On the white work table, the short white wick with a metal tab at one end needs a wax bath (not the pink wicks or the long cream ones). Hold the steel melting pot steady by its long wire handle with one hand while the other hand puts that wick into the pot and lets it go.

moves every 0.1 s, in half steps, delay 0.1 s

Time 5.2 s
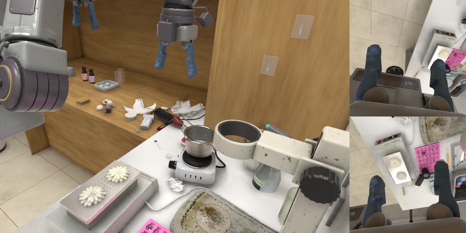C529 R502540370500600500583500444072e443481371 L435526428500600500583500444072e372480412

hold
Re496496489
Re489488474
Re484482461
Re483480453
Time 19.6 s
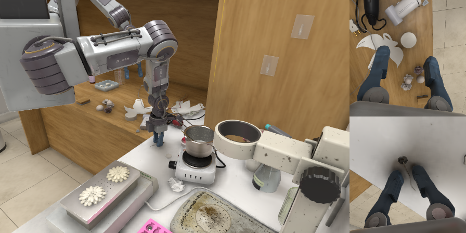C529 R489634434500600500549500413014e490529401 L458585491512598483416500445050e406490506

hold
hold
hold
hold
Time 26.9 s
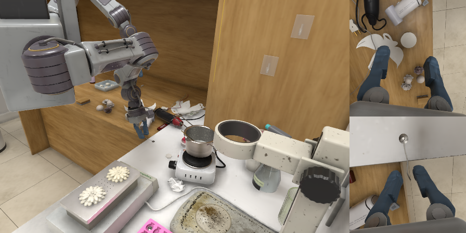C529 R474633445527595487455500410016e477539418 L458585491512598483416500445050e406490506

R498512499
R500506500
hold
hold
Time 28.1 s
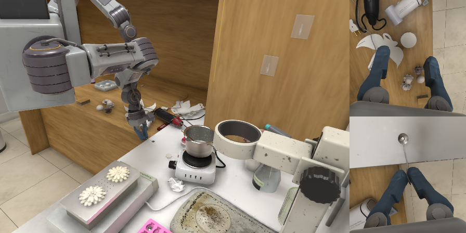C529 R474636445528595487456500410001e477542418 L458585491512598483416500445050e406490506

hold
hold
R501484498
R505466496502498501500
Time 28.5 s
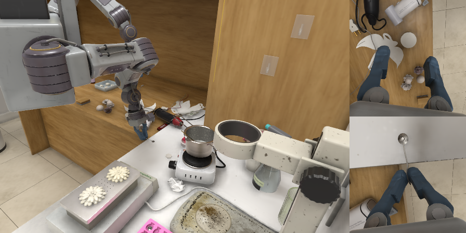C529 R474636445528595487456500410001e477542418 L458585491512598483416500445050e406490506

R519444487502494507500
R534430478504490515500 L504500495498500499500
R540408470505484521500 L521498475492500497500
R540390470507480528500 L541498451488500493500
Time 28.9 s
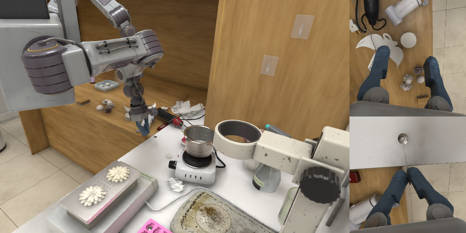C529 R477627443524597489459500409001e481536414 L458585491512598482416500445050e406490506

R531374471507478530500 L563498425481500489500
R527366473508476533500 L577498405476500485500
R530366470508476533500 L587496392471500481500
R537372463509474534500 L590494388470500480500
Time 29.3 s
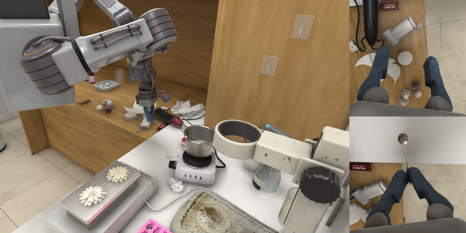C529 R483608438509599496471499404001e490522398 L468585479517595473416500445050e411493506

R553386452509474534500e516450380 L591494386468500479500
R568402438509474534500 L593494387470500480500
R583428427508476533500 L593496387469498477500
R595448418506478529500 L591500386471498479500
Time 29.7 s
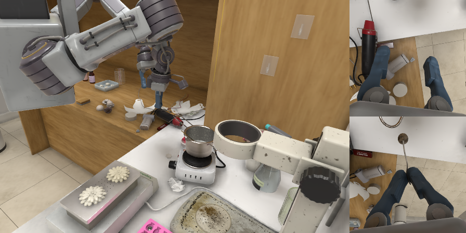C529 R491590430491600501485500401001e493512380 L483584461527587458416499445050e421498504

R601466413507480528500 L590510388474498481500
R604474410507482525500 L586520390479500487500
R604480410507482525500 L583534395e577566443
R600482415506482522500e495490521 L576542400494500495500
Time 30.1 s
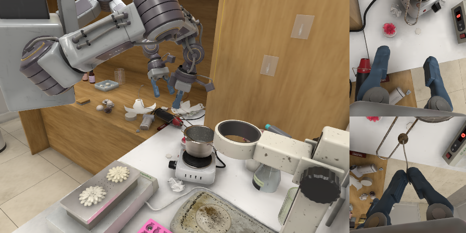C529 R507584417476597503496502400001e493510369 L497586444534578447416499445050e433506499

R586484427506484519500 L563544417
R569486444505488514500 L547536436
R543490465 L530524460
R523496482500496503500
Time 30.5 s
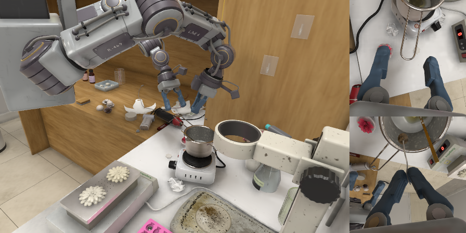C529 R520581405465594504503505400001e492509373 L507592431535577446416499445050e443516489

hold
hold
hold
R500500500
L502508494
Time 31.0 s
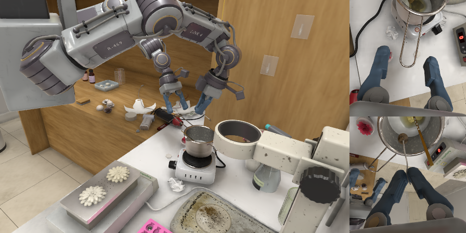C529 R522581404464593503504505400001e492509375 L508593429535577446416500445050e445518487

L506520485
L511532476
L515536473
L513534475500502500492
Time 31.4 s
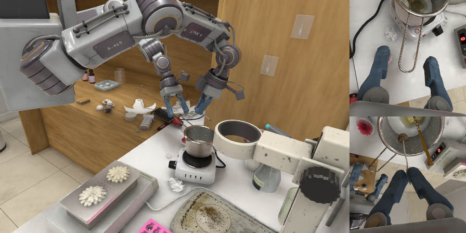C529 R522581404464593503504505400001e492509375 L509596427535577446416500445050e446520485

L514532478
L510526483
L507516488
hold
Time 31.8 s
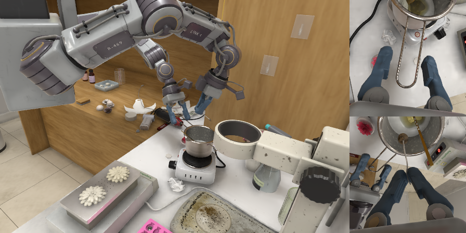C529 R522581404464593503504505400001e492509375 L511602423534577446416500446042e448525481

hold
L500500500501500498475
hold
hold
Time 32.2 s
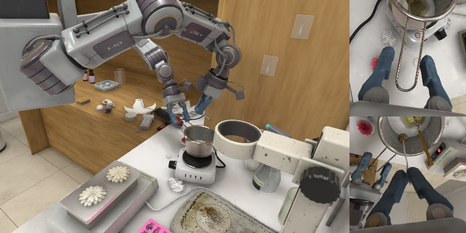C529 R522581404464593503504505400001e492509375 L511602423535577446416500446034e449526480

hold
hold
hold
hold
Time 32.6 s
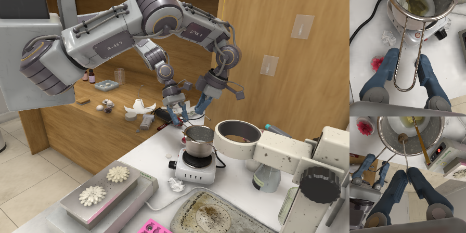C529 R522581404464593503504505400001e492509375 L511602423535577446416501446023e449526480

L500500500500500500490
hold
hold
hold
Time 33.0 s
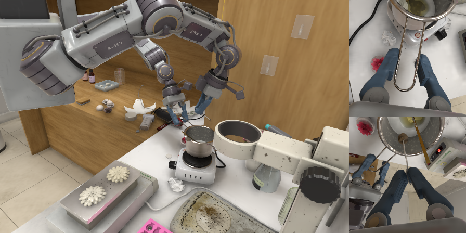C529 R522581404464593503504505400001e492509375 L511602423535577446416501446022e449526480

hold
R500512503505508504500
R501526506509516504500
R501548506511518506500
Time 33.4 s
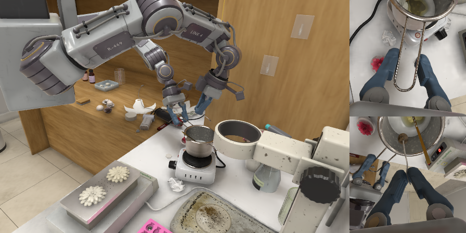C529 R522582404464593505503506400001e492509375 L511602423535577446416501446022e449526480

R499566504509514504500
R500580503
R502586501
R502582501
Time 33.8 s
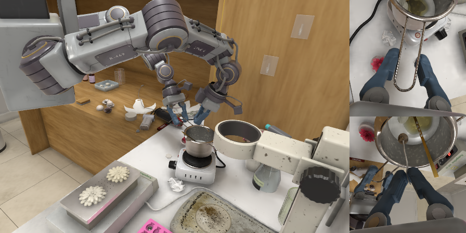C529 R522592405462592511495510401001e496516370 L511602423535577446416501446022e449526480

R500572500
R500560500
R500548500
R500532500
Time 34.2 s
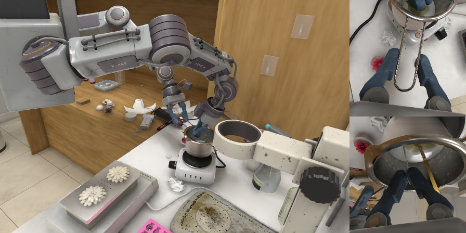C529 R522603405462592512495511401001e498523370 L511602423535577446416501446022e449526480

hold
hold
hold
hold
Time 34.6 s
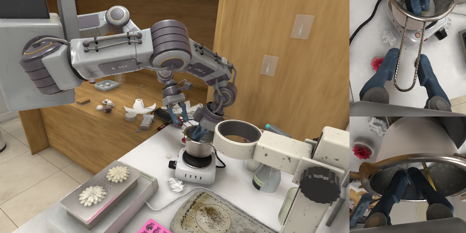C529 R522606405462592512495511401001e498526370 L511602423535577446416501446022e449526480

hold
hold
R500500500500500500510
R500500500500500500506
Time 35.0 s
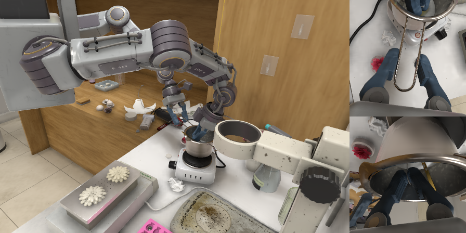C529 R522606405462592512495511401001e498526370 L511602423535577446416501446022e449526480

hold
hold
hold
hold
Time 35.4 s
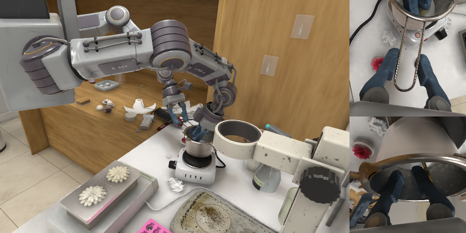C529 R522606405462592512495511401012e498526370 L511602423535577446416501446022e449526480

hold
R500486500
R500464500500500500528
R500436500
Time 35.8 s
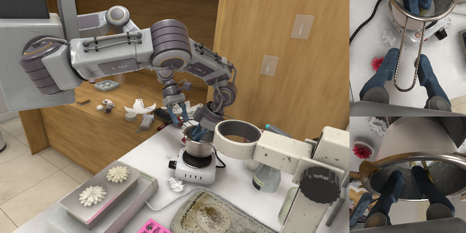C529 R522606405462592512495511401012e498525370 L511602423535577446416501446022e449526480

R500416500 L500498500499500502527
R500400500
R500392500
R500400500
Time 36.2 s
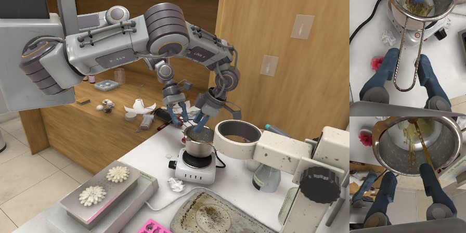C529 R522592405462592512495511401039e496518369 L511602423535577446416500446026e449526480

R500416500
R500442500
hold
L496488509
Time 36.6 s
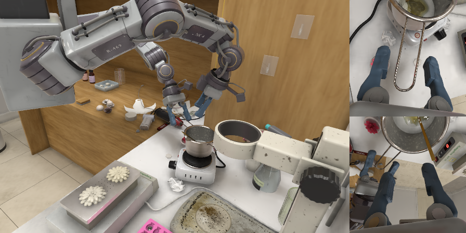C529 R522579405462592512495511401040e493510371 L511602423535577446416500446049e449526480

L485468524
L475444541
R499500502 L465426554
L465424554500500500500
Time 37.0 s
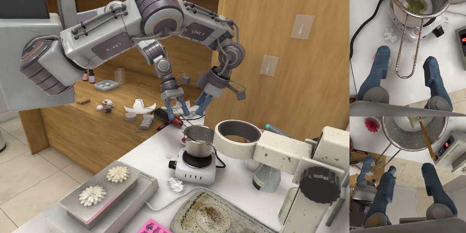C529 R522579405462592512495511401040e492509372 L509597427535577446416500446049e447522483

L468432546
L477454531
L487474518
hold
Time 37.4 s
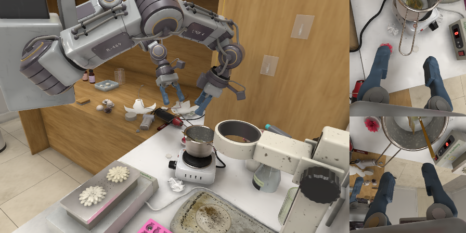C529 R522579405462592512495511401040e492509371 L504587434535577446416500446049e441512490

hold
hold
hold
hold
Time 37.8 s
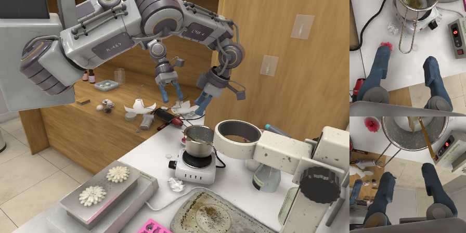C529 R522579405462592512495511401040e492509372 L504586434535577446416500446049e440511491

hold
hold
hold
hold
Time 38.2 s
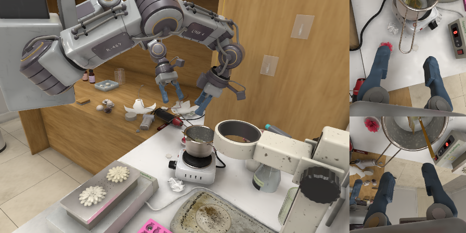C529 R522579405462592512495511401040e492509372 L504586434535577446416500446049e440511491

hold
hold
hold
hold
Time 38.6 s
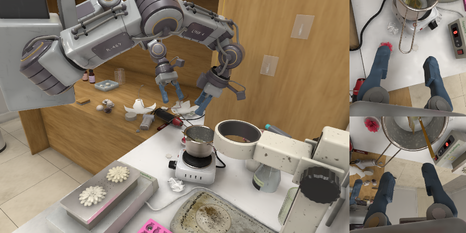C529 R522579405462592512495511401040e492509372 L504586434535577446416500446049e440511491

hold
hold
hold
hold
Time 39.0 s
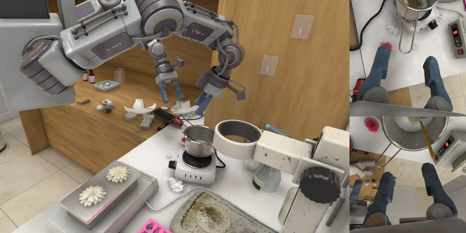C529 R522579405462592512495511401040e492509372 L504586434535577446416500446049e440511491

hold
hold
hold
hold
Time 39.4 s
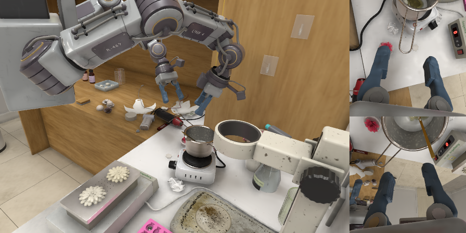C529 R522579405462592512495511401040e492509372 L504586434535577446416500446049e440511491

hold
hold
hold
hold
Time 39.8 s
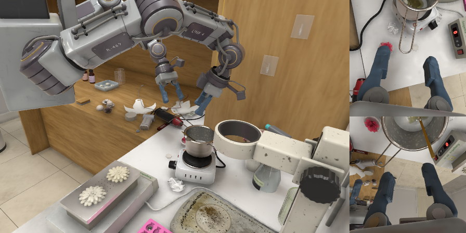C529 R522579405462592512495511401040e492509372 L504586434535577446416500446049e440511491

hold
hold
hold
hold
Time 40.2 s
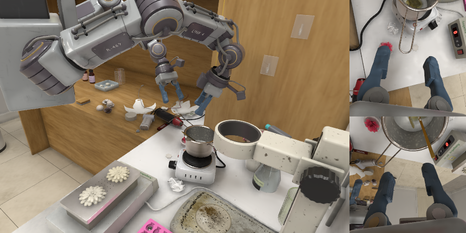C529 R522579405462592512495511401040e492509372 L504586434535577446416500446049e440511491

hold
hold
hold
hold
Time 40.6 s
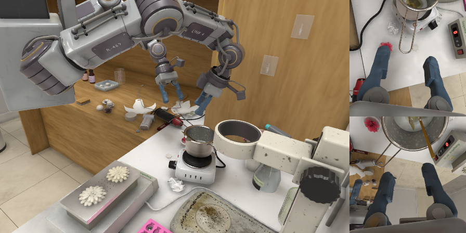C529 R522579405462592512495511401040e492509372 L504586434535577446416500446049e440511491

done
